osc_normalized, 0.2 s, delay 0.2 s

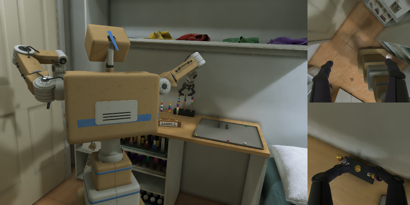R 419 -713 161, 53 -21 -82, -37 -93 0, 27, tips 0 -22 130, 0 21 131. L 409 217 137, 0 0 -100, 0 -100 0, 126, tips 0 75 146, 0 -74 147. Base. Camera -984 233 521, 88 -41 -25, -41 -91 5

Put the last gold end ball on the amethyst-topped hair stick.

[-0.054, 0.025, 0.081, 0.002, 0.003, -0.083, 0.58, 0.000, 0.000, 0.000, 0.000, 0.000, 0.000, 0.000, 0.000, 0.000, 0.000, 0.000, 0.000, -1.00, 0.000, 0.000, 0.000, 0.000, 0.000, 0.000, 0.000, 0.000, 0.000]
